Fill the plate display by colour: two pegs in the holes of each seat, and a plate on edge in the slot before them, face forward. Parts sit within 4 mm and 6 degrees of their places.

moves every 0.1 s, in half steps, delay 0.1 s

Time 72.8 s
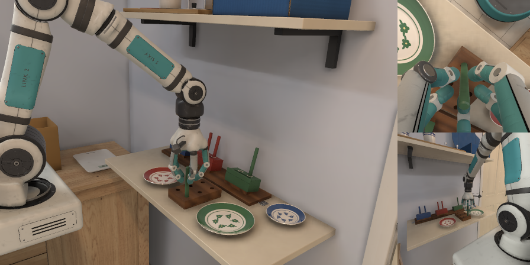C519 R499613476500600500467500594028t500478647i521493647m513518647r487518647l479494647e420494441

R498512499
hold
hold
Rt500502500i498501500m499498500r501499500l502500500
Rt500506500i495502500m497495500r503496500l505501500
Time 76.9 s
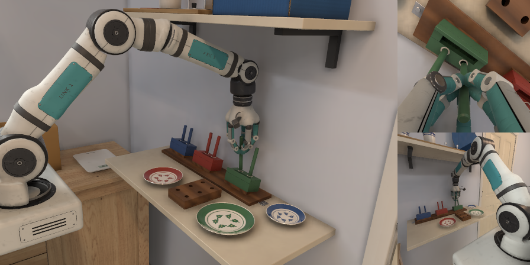C519 R540602509506600504467499594007t500489647i511496647m507510647r493510646l489497647e450512460

R499510497
R498508496
R498504499503500499500
R500500500504500498500
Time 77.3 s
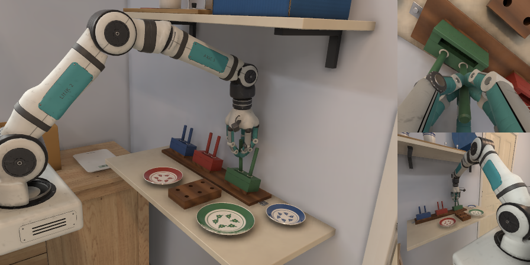C519 R540604509506600504467498594007t500489647i511497647m507510647r493510646l489497647e450512460

R503502499504500493500t500508495i489504494m494490494r507493495l511502494
R506502501505500491500t500509495i488504493m493489493r508492494l512502493
R505506503509500489500t500510494i487505492m492488492r508490493l513503492
R507510504510500487500
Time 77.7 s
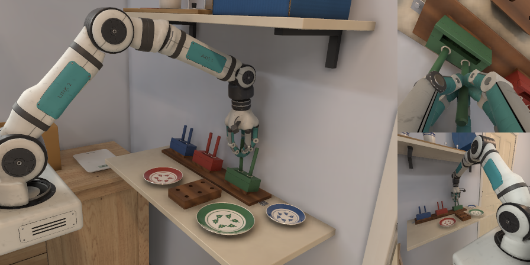C519 R541604510510599507467497594007t500489647i510497647m507510647r493510647l489497647e449511459

R506516501510500487500i488504493r509490492
R504518500509500489500t500509495i488503493
R503518499508500491500
R503514499507500492500
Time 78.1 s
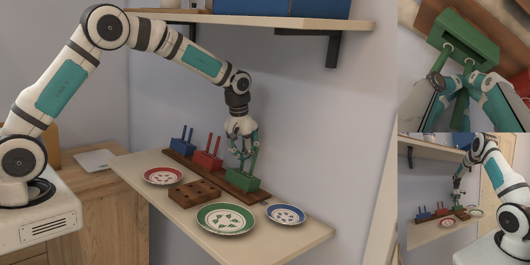C519 R542608511518597514467493594008t500490646i510498646m507510647r491510647l489496647e447509458

R501508498i489502494r512490491l513505491
R500502500502500497500
R500500500
hold
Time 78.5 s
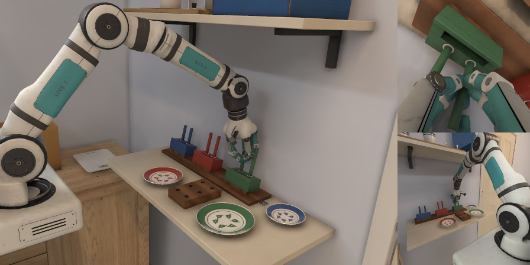C519 R543609511521597516466492594008t500490646i510498646m507510647r491511648l488496647e447509457

Rt500506497i492501496m494491494r509492493l510505494
Rt500502499i497500499m498497498r503497498l504502498
Rt500499500i500499500m500501500r499500500l499500500
Ri501500500
Rm501500500r500500499
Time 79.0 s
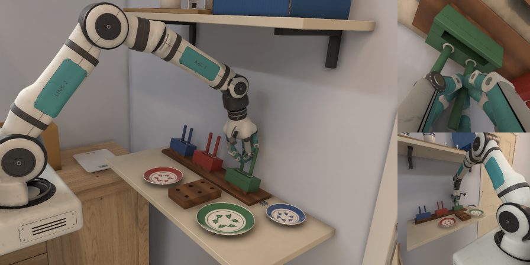C519 R543609511521596516466492594010t500489647i511498646m507511648r490512648l487496647e447509457

Rt500499499i501499499m501500499r500500499l500500499
Rt500497499i503499499m502502499r499502499l498499499
Rt500492500i507497500m505506499r497505499l494498499
Rt500490500i511495500m505507499r496507499l491497499
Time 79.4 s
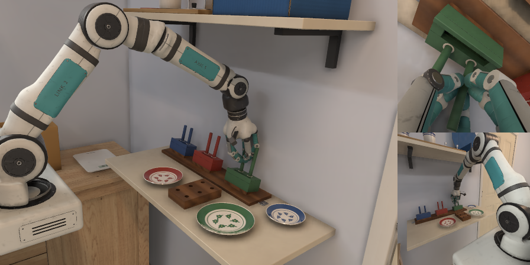C519 R543610511521596516466492594013t500487646i512497646m508512647r489513647l486495647e447509457

Rt500493501i507496501m504505500r498504500l494498500
Rl498499501
Ri500500501
R499496497
R499486497
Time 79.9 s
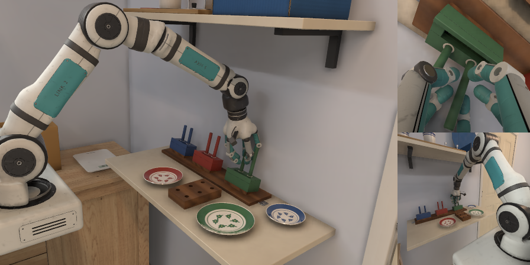C519 R543609511521596516466492594028t500478647i521493646m513518646r486518647l479493647e447509457

R499472497
R498450499
R498434496500502500500
R492438482501508503500
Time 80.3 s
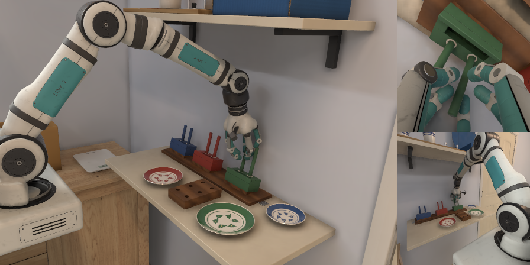C519 R543604511522596516466492594029t500478647i521493647m513518646r487518647l479493647e445507456

R489456463500518504500
R484486444499526506500
R480510432500532507500
R478524427499536509500
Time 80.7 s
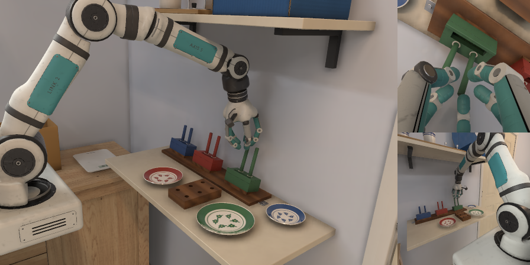C519 R541595506521597514475491596029t500478647i520493647m513518646r487518647l479493647e441504452

R478524427499538509500
R480522432500534507500
R483518439500530507500
R485514454499522506500
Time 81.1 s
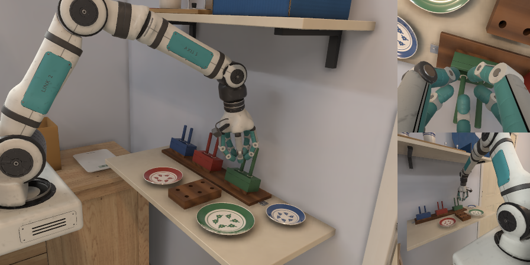C519 R537600491518598509502491600029t500478647i520493647m513518646r487518647l479493647e437501448

R491508472498514503500
R495502485
hold
hold
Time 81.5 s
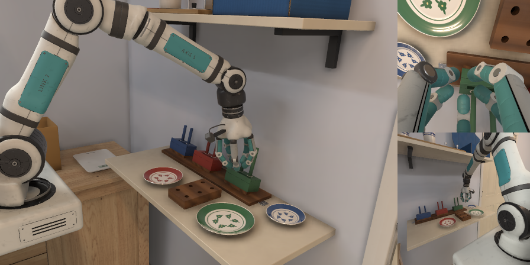C519 R535602483516599506516491598029t500478647i520493647m513518646r487518647l479493647e437501446

hold
Rt500511500i506498499m504505499r496506499l493498499
Ri510497502m507509503r494509502l490497502
Rt500513498i511496502m507510503r493509502l489497502
Rt500512496i512496503m508511503r492511503l488496503
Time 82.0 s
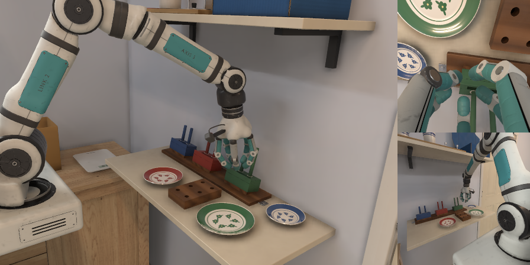C519 R534602483516599506516491598030t500486647i525492647m516522646r484522647l475492647e437501446

Ri511496501m507509501r493510501l489496501
Ri511496501m507509501r493509501l489497501
Ri511496500m507509500r494509500l489497500
Ri511496500m507509500r493509500l489497500
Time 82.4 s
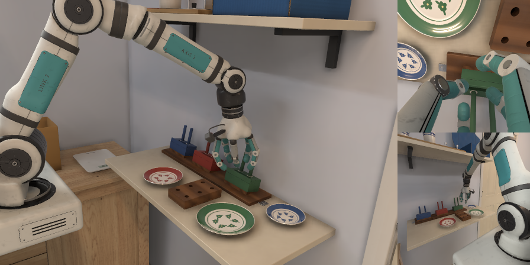C519 R534602483516599506516491598042t500497644i538487649m525534649r475534649l461487649e436501446

Ri511497500m506509500r494509500l489496500
Ri511497499m506509499r493509499l489496499
Rt500501499i511497499m506509499r494509499l489496499
Rt500501498i511496498m506508498r494509498l490497498
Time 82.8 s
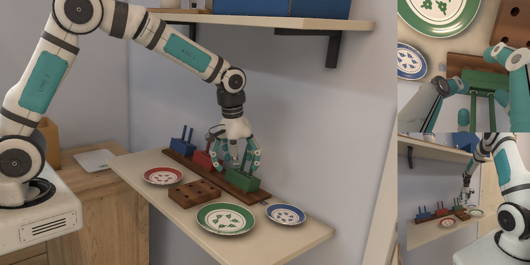C519 R534602483516599506516491598059t500498643i551483649m532544649r468544649l448483649e437501446

Ri511496498m506508498r494509498l490497498
R505500496502504501500t500499500i508497498m505507498l492497498
R512502491501510503500t500498502r497504499
R526506483500516504500
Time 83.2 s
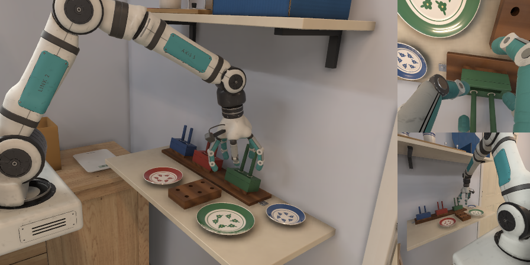C519 R534602483516599506516491598072t500499642i562480647m538553648r461554648l438480647e437501446

R539510477500522504500i501500500l499500500
R548514470501530505500
R552514468500534507500
R554514467500534507500
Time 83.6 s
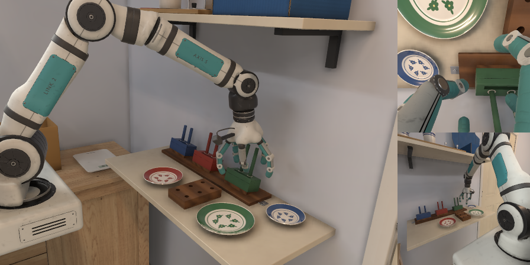C519 R542605478513599504533492594078t500497644i566479646m541556647r459556647l434478647e444505447

R554514467499534506500
R554514467499534506500
R554514467500534507500
R554514467500534507500
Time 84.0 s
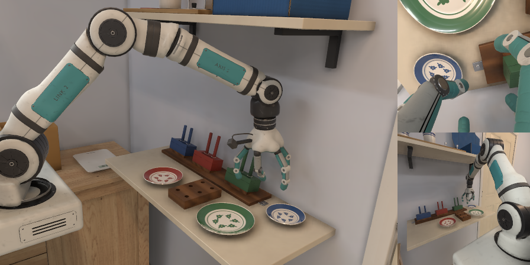C519 R554608471508600501556495583079t500497644i566479646m541556647r459556647l434479647e456513447

R553514466500534507500
R548522470500530504500
R540528475500526504500
R524528486501516503500
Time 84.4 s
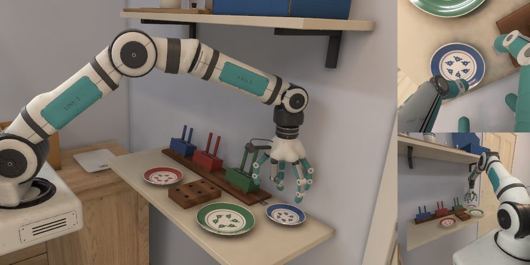C519 R566612464502600500575498566079t500497644i566479646m541556647r459556647l434479647e467523446

R509524493500506500500
R499512497
hold
R498498499500500500500
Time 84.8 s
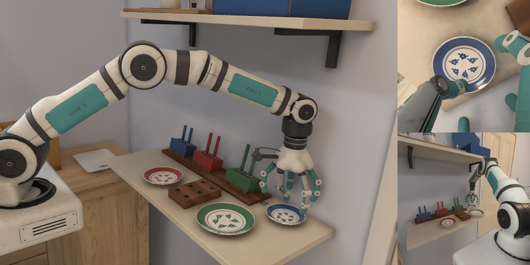C519 R569617463501600500580500561079t500497644i566479646m541556647r459556647l434479647e471528445

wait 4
R497498501
hold
hold
hold
R497510501
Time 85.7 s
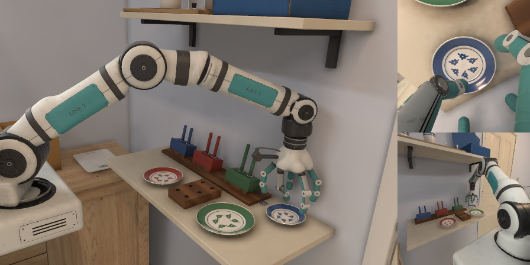C519 R569618463501600500580500561079t500497644i566479646m541556647r459556647l434479647e472529445

R497526501
R498544499
R498552499
R498548499
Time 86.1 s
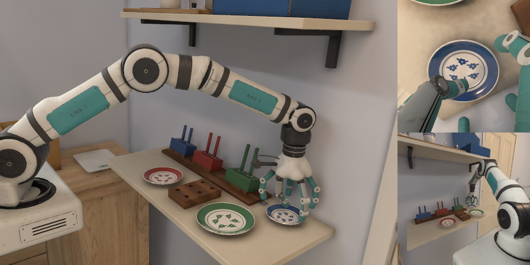C519 R569625463500600500580500561079t500497644i566479646m541556647r459556647l434479647e473530446

R497534498
R498516499
hold
hold
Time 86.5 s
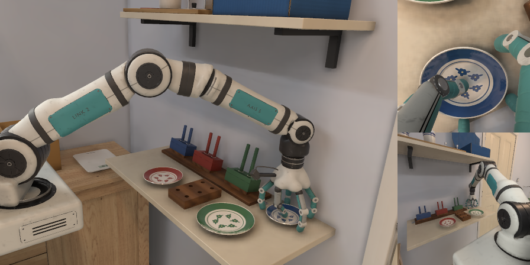C519 R569631463500600500580500561079t500497644i566479646m541556647r459556647l434479647e474533446

Ri493502501m496494501r504494501l507502501
hold
Rt500499500i493502500m496494500r504494500l507502500
Rt500498501i493502500m496494500r504494500l507502500
Ri493502500m496495500l507502500
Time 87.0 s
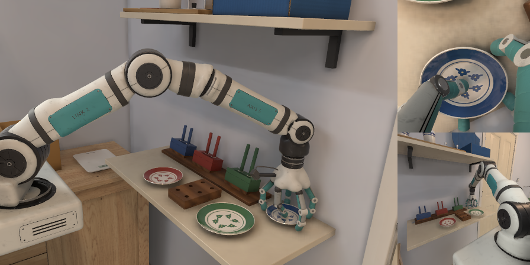C519 R569631463501600500580500561070t500497643i560480647m537551647r463551648l440480647e474533446

Rt500499501i493502500m496495500r503496500l507502500
Ri493503499r502497499l507503499
Rt500500501m497496499r502497499
Rm497495499r503496499
Ri494502500m496494500r504495500l506502500
